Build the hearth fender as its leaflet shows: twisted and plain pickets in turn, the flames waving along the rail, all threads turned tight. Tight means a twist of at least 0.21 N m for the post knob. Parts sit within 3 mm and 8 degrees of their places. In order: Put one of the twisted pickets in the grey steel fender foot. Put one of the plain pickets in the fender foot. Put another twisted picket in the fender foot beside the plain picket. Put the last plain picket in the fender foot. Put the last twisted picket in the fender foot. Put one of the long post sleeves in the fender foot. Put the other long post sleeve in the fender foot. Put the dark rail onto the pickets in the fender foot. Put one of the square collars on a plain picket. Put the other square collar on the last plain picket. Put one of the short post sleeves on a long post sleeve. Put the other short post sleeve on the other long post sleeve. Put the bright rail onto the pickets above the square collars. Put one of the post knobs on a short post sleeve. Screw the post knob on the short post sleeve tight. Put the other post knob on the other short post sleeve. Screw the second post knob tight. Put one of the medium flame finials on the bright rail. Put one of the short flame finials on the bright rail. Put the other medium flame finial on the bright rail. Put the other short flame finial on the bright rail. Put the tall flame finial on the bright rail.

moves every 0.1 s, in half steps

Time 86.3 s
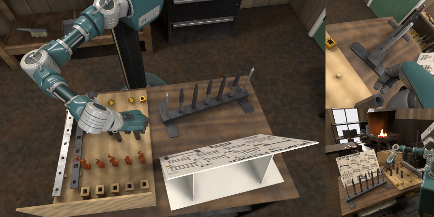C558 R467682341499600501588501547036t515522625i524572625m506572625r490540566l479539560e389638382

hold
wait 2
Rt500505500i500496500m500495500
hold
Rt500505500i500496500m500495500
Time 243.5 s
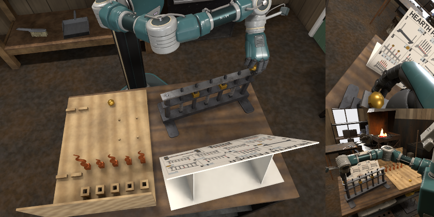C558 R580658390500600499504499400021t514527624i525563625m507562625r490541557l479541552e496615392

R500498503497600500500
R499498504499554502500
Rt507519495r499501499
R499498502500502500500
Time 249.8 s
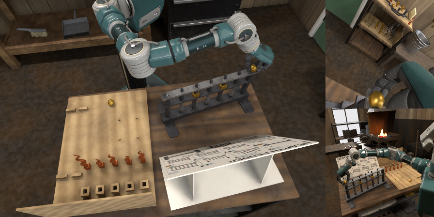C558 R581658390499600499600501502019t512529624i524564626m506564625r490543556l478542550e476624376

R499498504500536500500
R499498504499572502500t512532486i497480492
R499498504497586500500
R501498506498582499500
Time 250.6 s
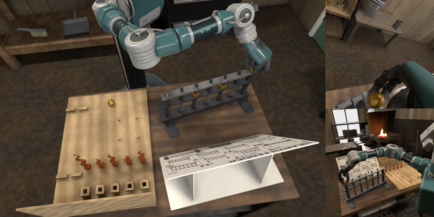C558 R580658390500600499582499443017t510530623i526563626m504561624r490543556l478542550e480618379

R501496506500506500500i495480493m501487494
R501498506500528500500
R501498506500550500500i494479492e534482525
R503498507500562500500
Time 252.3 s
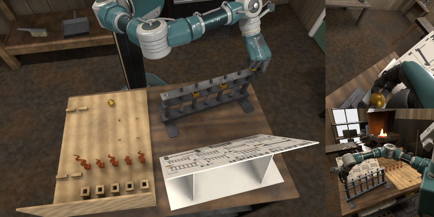C558 R581658391500600499549499413019t516529624i526562626m505563625r490543556l478542550e489614386

Rt497499500i500501500m501501500
Ri500502500m500501500
Rt498499499i499502499m500502499
Rt499499499i499502499m500503499
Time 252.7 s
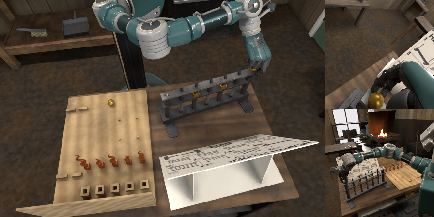C558 R580657390500600499548499412024t513526624i526565626m505565625r490543556l478542550e489614386

Rt500493499i499509499m500508500r500500503l500499503
Rt502491500i499511500m501509501r500499503
Rt502494501i498508500m501506501r500498507l501498506
Ri498502500r500499504l501499503
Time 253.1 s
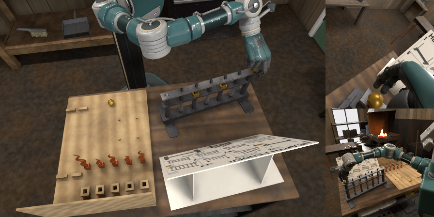C558 R580657390500600499548499412041t514518624i525575625m506574625r490541559l478540554e489614386

R500498503t501501500i499499500
R500496503r500500502l500500502
R499484504
R499464504r500500502
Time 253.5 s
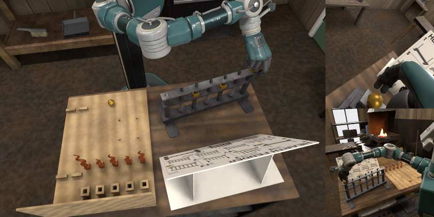C558 R580656390500600499548499412040t515519624i524574625m506574626r490541563l478539557e489614386

R495452504500496500500r500500502l501500502
R486454502500492500500r500500502e485478497
R464464496497484500500e461480479
R437474491497476500500r500499501e431488460
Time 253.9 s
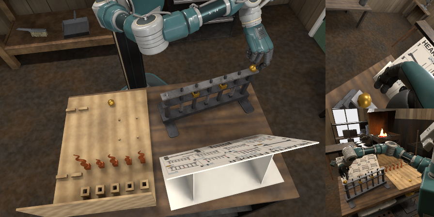C558 R577647390500600498553499415040t515519624i524574625m506574626r490541565l479539559e485609385

R414484489498468499500
R398496491497462500500
R393506491496458499500
R394514493496456499500
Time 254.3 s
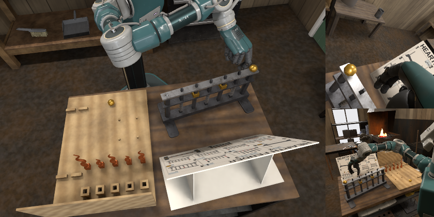C558 R557646388501600496573496432040t515519624i524574625m506574626r490540566l479539559e462611373

R394518493497454500500e371532466
R393520494496452502500e368532478
R395522495496452502500
R395524495496450502500
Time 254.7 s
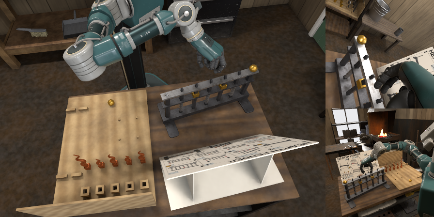C558 R534650386503600493592495461040t515519624i524574625m506574626r490540566l479539559e434618368

R395526495497448500500
R395526495496448499500
R396528497496448499500
R396530497496446502500
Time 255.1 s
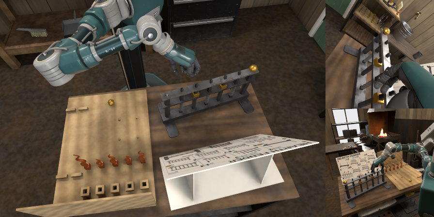C558 R512656384506599491600494498040t515519624i524574625m506574626r490540566l479539559e407628373

R395532498496446502500
R395532498497446500500
R396532497497448500500
R396534497496448502500
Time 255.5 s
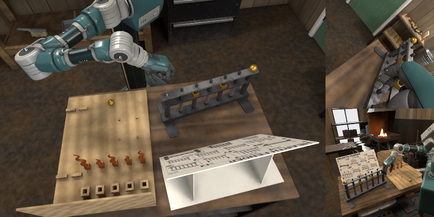C558 R490663384509599491593495537040t515519624i524574625m506574626r490540566l479539559e385633385

R398536498496448502500
R398538498496448502500
R398538498497450500500
R397540499497452500500
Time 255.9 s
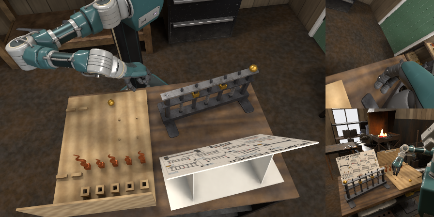C558 R468671383513599492573497568040t515519624i524574625m506574626r490540566l479539559e372634398

R398542501496454502500
R400546499496456502500
R402550498498458503500
R408554498498460503500
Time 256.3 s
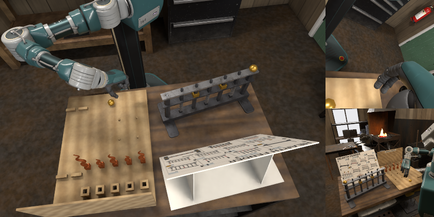C558 R447680383516599493548499588040t515519624i524574625m506574626r490540566l479539559e365634409

R422554498498466503500
R447552498498474503500
R470538501498484503500
R490518500
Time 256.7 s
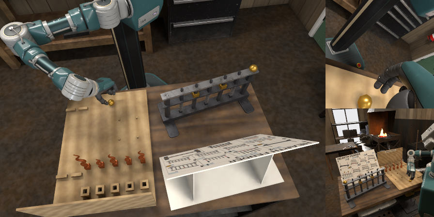C558 R435691383516599495530500595040t515519624i524574625m506574626r490540566l479539559e363633413

R497504500
Re501528498
hold
R502498501500500500500
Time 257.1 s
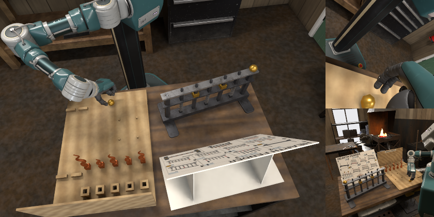C558 R434691383515599494529501596040t515519624i524574625m506574626r490540566l479539559e363634413

hold
hold
R502500501
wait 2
Re504582505
Re505600506
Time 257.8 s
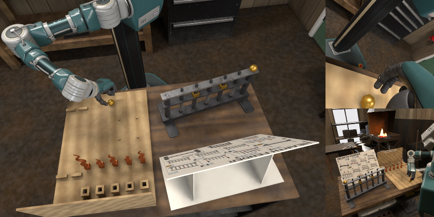C558 R434691383515599495529501596040t515519624i524574625m506574626r490540566l479539559e363638413

Re506588505
Re509560501
R500500503e509546501
Re510544503
